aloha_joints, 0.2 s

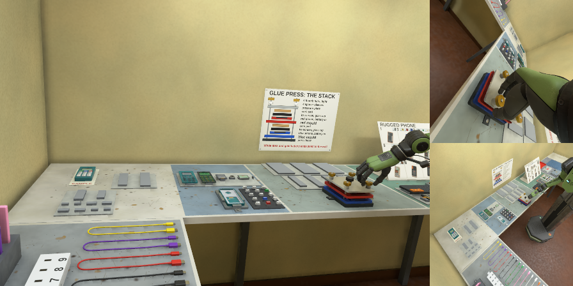R joints -39 20 126 -44 -13, 294 -252 88, 18 -36 -91, 91 41 2, 36, tips 15 21 125, 21 73 125, 4 72 125, -12 73 121. Torso joints 825. Base. Camera 533 1052 478, 28 -93 -23, -95 -30 7
[-0.677, 0.346, 2.202, -0.767, -0.230, 0.38, 0.015, 0.021, 0.125, 0.021, 0.073, 0.125, 0.004, 0.072, 0.125, -0.012, 0.073, 0.121, 0.825, 0.000, 0.000, 0.000]

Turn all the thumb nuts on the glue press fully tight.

[-0.678, 0.347, 2.202, -0.765, -0.229, 0.30, 0.015, 0.027, 0.125, 0.021, 0.068, 0.125, 0.004, 0.068, 0.125, -0.012, 0.068, 0.121, 0.825, 0.000, 0.000, 0.000]
